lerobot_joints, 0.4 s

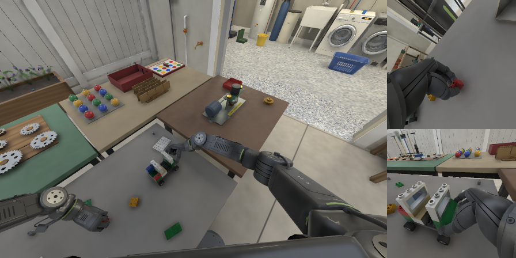R joints 48 16 -75 64 107 -40 -13, 477 87 812, -50 50 -71, 71 70 -1, 41, tips 13 3 105, 13 74 106, 5 38 53, -9 36 47, -18 35 43. L joints 56 86 -109 109 119 -47 -132, 235 344 789, 13 -8 -99, 54 84 0, 11, tips 13 -26 104, 20 -50 105, 5 -49 105, -8 -33 50, -18 -33 45. Torso joints 766. Base. Head -4 49. Camera 131 -4 1433, 65 -5 -75, -7 -100 0
{"right_j1.pos": 47.6, "right_j2.pos": 15.7, "right_j3.pos": -75.1, "right_j4.pos": 63.8, "right_j5.pos": 107.0, "right_j6.pos": -40.1, "right_j7.pos": -13.4, "right_grip.pos": 50, "right_thumb_x.pos": 12.9, "right_thumb_y.pos": 2.8, "right_thumb_z.pos": 104.9, "right_index_x.pos": 13.0, "right_index_y.pos": 74.0, "right_index_z.pos": 105.9, "right_middle_x.pos": 5.3, "right_middle_y.pos": 37.8, "right_middle_z.pos": 52.8, "right_ring_x.pos": -8.8, "right_ring_y.pos": 36.0, "right_ring_z.pos": 46.6, "right_little_x.pos": -18.3, "right_little_y.pos": 34.7, "right_little_z.pos": 42.5, "left_j1.pos": 56.5, "left_j2.pos": 86.2, "left_j3.pos": -109.4, "left_j4.pos": 108.7, "left_j5.pos": 118.9, "left_j6.pos": -47.0, "left_j7.pos": -131.7, "left_grip.pos": 13, "left_thumb_x.pos": 12.8, "left_thumb_y.pos": -26.1, "left_thumb_z.pos": 104.1, "left_index_x.pos": 20.2, "left_index_y.pos": -50.1, "left_index_z.pos": 105.3, "left_middle_x.pos": 5.0, "left_middle_y.pos": -49.0, "left_middle_z.pos": 105.4, "left_ring_x.pos": -8.1, "left_ring_y.pos": -33.4, "left_ring_z.pos": 49.5, "left_little_x.pos": -17.7, "left_little_y.pos": -33.0, "left_little_z.pos": 44.5, "t1.pos": 766.1, "forward.pos": 0.0, "left.pos": 0.0, "turn_left.pos": 0.0, "pan.pos": -4.3, "tilt.pos": 48.8}

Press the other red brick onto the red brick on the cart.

{"right_j1.pos": 47.6, "right_j2.pos": 15.6, "right_j3.pos": -75.1, "right_j4.pos": 63.7, "right_j5.pos": 107.0, "right_j6.pos": -40.1, "right_j7.pos": -13.4, "right_grip.pos": 32, "right_thumb_x.pos": 14.4, "right_thumb_y.pos": 15.8, "right_thumb_z.pos": 104.9, "right_index_x.pos": 13.6, "right_index_y.pos": 61.0, "right_index_z.pos": 105.7, "right_middle_x.pos": 5.3, "right_middle_y.pos": 37.5, "right_middle_z.pos": 53.1, "right_ring_x.pos": -8.6, "right_ring_y.pos": 35.8, "right_ring_z.pos": 46.7, "right_little_x.pos": -17.7, "right_little_y.pos": 33.9, "right_little_z.pos": 43.2, "left_j1.pos": 62.7, "left_j2.pos": 87.5, "left_j3.pos": -102.0, "left_j4.pos": 118.9, "left_j5.pos": 112.8, "left_j6.pos": -56.8, "left_j7.pos": -117.2, "left_grip.pos": 0, "left_thumb_x.pos": 14.3, "left_thumb_y.pos": -40.8, "left_thumb_z.pos": 99.5, "left_index_x.pos": 19.0, "left_index_y.pos": -43.4, "left_index_z.pos": 103.1, "left_middle_x.pos": 4.9, "left_middle_y.pos": -41.9, "left_middle_z.pos": 102.5, "left_ring_x.pos": -8.1, "left_ring_y.pos": -34.4, "left_ring_z.pos": 47.6, "left_little_x.pos": -17.7, "left_little_y.pos": -34.0, "left_little_z.pos": 43.3, "t1.pos": 766.1, "forward.pos": -0.1, "left.pos": 0.2, "turn_left.pos": 0.0, "pan.pos": -4.3, "tilt.pos": 48.8}
